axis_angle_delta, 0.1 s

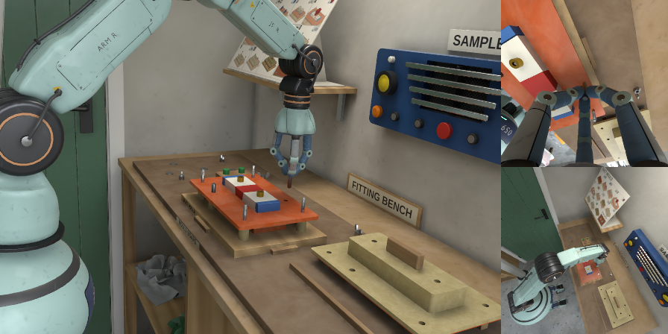R 549 114 144, 0 0 -100, 58 -81 -1, 5, tips 0 -10 146, 9 5 146, -9 6 146. Base. Camera -19 -826 475, 42 86 -29, 90 -43 6

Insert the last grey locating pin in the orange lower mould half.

position: -1.5 -1.8 0.1; rotation: -0.09 0.02 -1.00 5.5; gripper: 0.0; thumb: 0.0 0.9 -0.5; index: -1.2 -0.7 -0.7; middle: 1.2 -0.7 -0.7
base: 0.0 0.0 0.0
